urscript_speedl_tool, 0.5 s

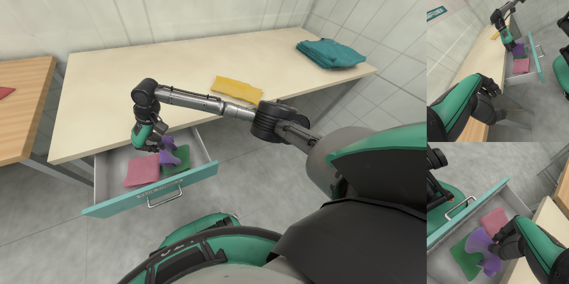R -178 456 271, 27 95 17, -79 32 -52, 0, tips 22 33 126, 21 52 126, 4 45 124, -12 78 122, -28 80 109. L -581 314 67, 8 99 7, -64 10 -76, 35, tips 15 -22 124, 21 -72 125, 4 -72 125, -12 -72 122, -28 -75 109. Base. Head -23 49. Camera 1265, 5 83 56, 100 -6 0

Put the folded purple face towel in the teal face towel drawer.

speedl(in_tool([-0.019, 0.108, -0.013, -0.01, -0.01, 0.00]), a=5) # right
rq_move(255) # right
set_thumb([0.000, 0.000, 0.000]) # right
set_index([0.000, 0.000, 0.000]) # right
set_middle([0.000, 0.000, 0.000]) # right
set_ring([0.000, 0.000, 0.000]) # right
set_little([0.000, 0.000, 0.000]) # right
speedl(in_tool([0.000, 0.000, 0.000, 0.00, 0.00, 0.00]), a=5) # left
rq_move(162) # left
set_thumb([0.000, 0.000, 0.000]) # left
set_index([0.000, 0.000, 0.000]) # left
set_middle([0.000, 0.000, 0.000]) # left
set_ring([0.000, 0.000, 0.000]) # left
set_little([0.000, 0.000, 0.000]) # left
set_base([0.000, 0.000, 0.000])
set_head([0.00, 0.00])
